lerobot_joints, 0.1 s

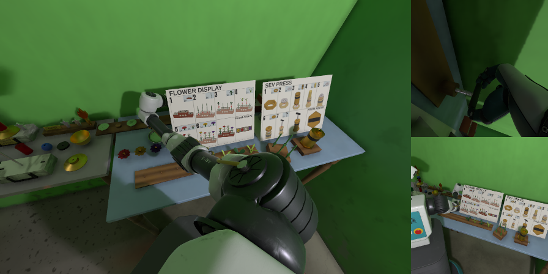R joints 45 19 49 -49 -78 15, 532 -582 96, -54 -63 -56, 76 -65 0, 52, tips 15 13 124, 24 82 126, 6 79 126, -9 40 65, -21 39 58. Torso joints 305. Base. Head -56 47. Camera 78 -86 622, 32 -55 -77, -83 -56 5
{"j1.pos": 44.6, "j2.pos": 18.5, "j3.pos": 48.6, "j4.pos": -49.2, "j5.pos": -77.7, "j6.pos": 15.4, "grip.pos": 54, "thumb_x.pos": 15.0, "thumb_y.pos": 13.4, "thumb_z.pos": 124.2, "index_x.pos": 23.6, "index_y.pos": 82.2, "index_z.pos": 125.7, "middle_x.pos": 6.2, "middle_y.pos": 79.2, "middle_z.pos": 125.6, "ring_x.pos": -9.5, "ring_y.pos": 40.4, "ring_z.pos": 64.9, "little_x.pos": -21.2, "little_y.pos": 39.0, "little_z.pos": 58.4, "t1.pos": 305.0, "forward.pos": 0.0, "left.pos": 0.0, "turn_left.pos": 0.0, "pan.pos": -56.1, "tilt.pos": 47.0}

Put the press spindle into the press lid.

{"j1.pos": 44.7, "j2.pos": 18.6, "j3.pos": 49.2, "j4.pos": -49.1, "j5.pos": -78.2, "j6.pos": 14.8, "grip.pos": 34, "thumb_x.pos": 16.0, "thumb_y.pos": 34.4, "thumb_z.pos": 121.2, "index_x.pos": 22.7, "index_y.pos": 71.2, "index_z.pos": 124.6, "middle_x.pos": 6.2, "middle_y.pos": 69.2, "middle_z.pos": 123.1, "ring_x.pos": -9.5, "ring_y.pos": 40.4, "ring_z.pos": 62.1, "little_x.pos": -20.1, "little_y.pos": 39.0, "little_z.pos": 56.0, "t1.pos": 305.0, "forward.pos": 0.0, "left.pos": 0.0, "turn_left.pos": 0.0, "pan.pos": -56.1, "tilt.pos": 47.0}
